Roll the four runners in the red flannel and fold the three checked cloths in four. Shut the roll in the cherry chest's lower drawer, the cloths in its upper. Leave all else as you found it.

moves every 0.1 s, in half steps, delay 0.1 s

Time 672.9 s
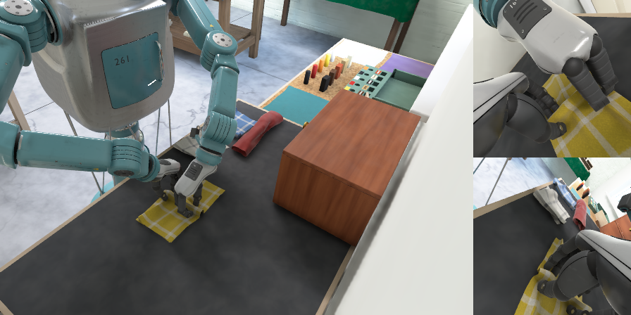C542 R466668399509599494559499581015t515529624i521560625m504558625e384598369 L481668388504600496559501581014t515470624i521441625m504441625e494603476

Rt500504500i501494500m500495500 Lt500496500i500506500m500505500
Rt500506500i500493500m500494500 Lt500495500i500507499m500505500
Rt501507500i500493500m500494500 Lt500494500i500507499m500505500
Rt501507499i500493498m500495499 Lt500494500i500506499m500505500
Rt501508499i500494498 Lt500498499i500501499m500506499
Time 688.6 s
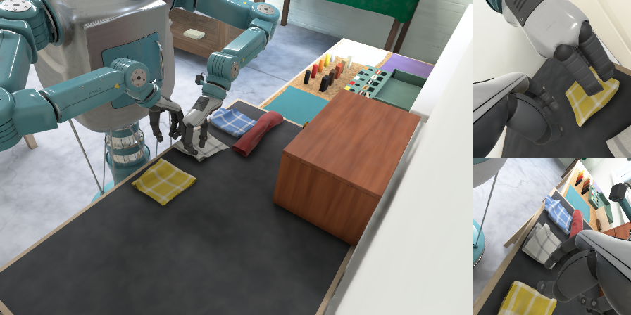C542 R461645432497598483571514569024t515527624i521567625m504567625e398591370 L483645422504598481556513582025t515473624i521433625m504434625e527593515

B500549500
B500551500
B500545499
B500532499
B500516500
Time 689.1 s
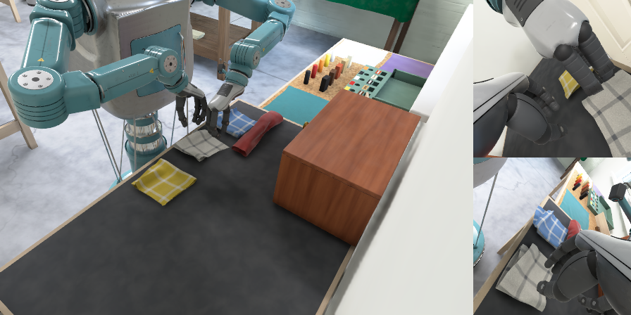C542 R477645452497598483571514569024t515527624i521567625m504567625e412591389 L499645442504598481556514582025t515473624i521433625m504434625e542593534

hold
hold
hold
hold
hold
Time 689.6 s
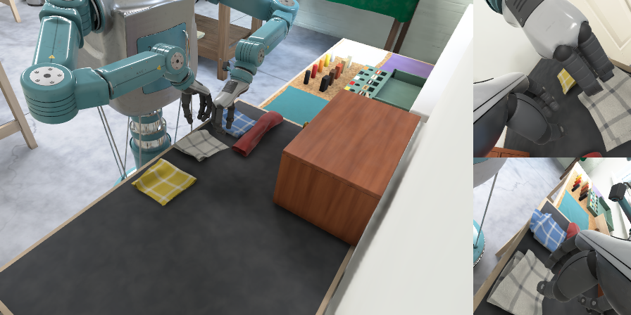C542 R479645454497598483571514569024t515527624i521567625m504567625e415591392 L501645444504598481556514582025t515473624i521433625m504434625e544593537

hold
R502500501500504500500t500499500i500501500m500501500 L512496502499500496500t500501500i500499500m500499500
R506500502503506499500t500493500i500507500m500507500 L528492506499502491500t500506500i500493500m500493500
R512502502503512497500t500488500i500512500m500512500 L549488511499502485500t500512500i500488500m500488500
R516502502503518497500t500487500i500513500m500513500 L567484515500502481500t500511500m500489500
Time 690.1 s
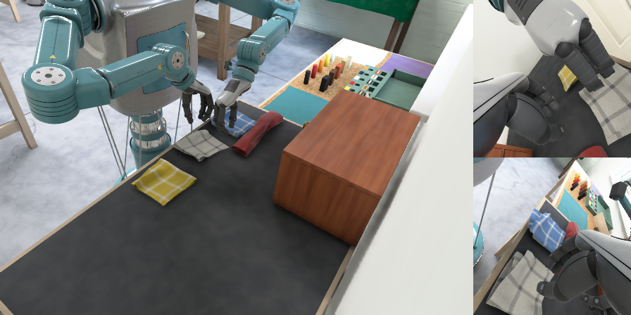C542 R479645455497599484573513567028t515525624i521569625m504569625e415591393 L504644445507598480557512581028t515475624i521431625m504431625e545592538

R518502504503520497500 L576480518500504477500
R520502505505520498500 L581480518500504477500
R525504507505524498500 L573484522500504477500
R533504509503528497500 L563486525499504474500
R541506515504532495500 L553490529499504472500
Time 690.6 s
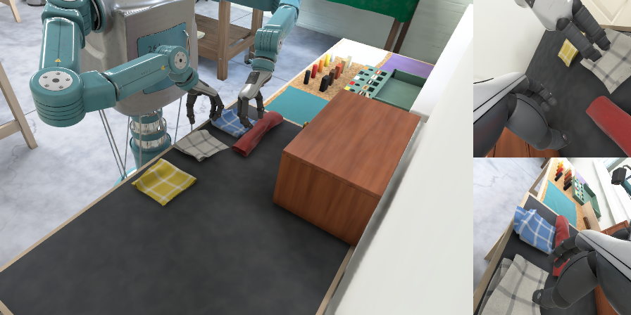C542 R485646456497599488584509553054t515513624i521581625m504582625e418594394 L523639450526594479561501580049t515485624i521421625m504421625e548586546

R545508518504534495500 L548494532499504474500e506480532
R546508519504534495500 L544496532499504474500
R549506517504536495500 L544494532499502474500
R549506517504536495500 L544496532499502474500
R546508519501536496500 L544496532499504474500
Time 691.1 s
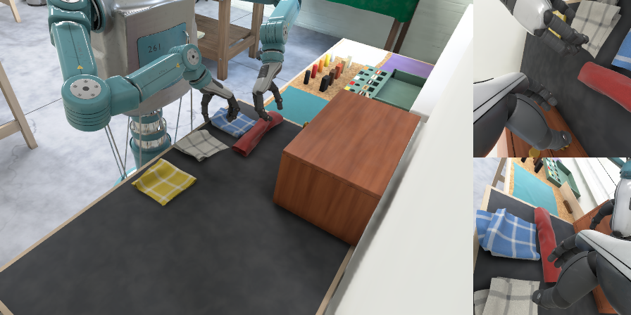C542 R497648460498600493597504525054t515513624i521581625m504582625e429601400 L537637458547585476562487578050t515486624i521421625m504420625e549582555

R547508517501536496500 L544496532499504474500
R549508517504534495500e547516536 L543496534499504474500
R546510519504534495500e545514539 L543498534499506474500
R546514519501536496500 L541500534498510476500
R546518520501536496500 L538502537496516475500
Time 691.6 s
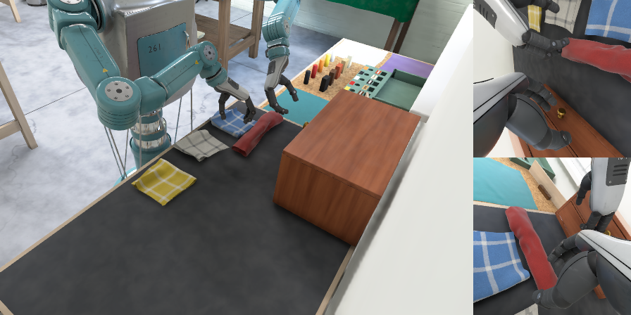C542 R509650465499600496600501492054t515513624i521581625m504582625e442606409 L550636466565571472560474575050t515486624i521421625m504420625e550581565

R546522520503536499500 L537506541496520475500
R546524520503536499500 L537506541496520475500
R546526520503534499500 L537506539496520475500
R546524520501534496500 L535506538496522475500
R542522519501532498500 L534506535495520477500
